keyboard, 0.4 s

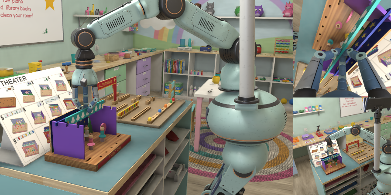R -213 318 1053, 2 100 -1, -94 2 35, 1, tips 0 -12 146, 5 4 145, -5 4 145. Base. Camera 476, 1 25 97, 100 -2 0

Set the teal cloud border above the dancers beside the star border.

> f14 z17
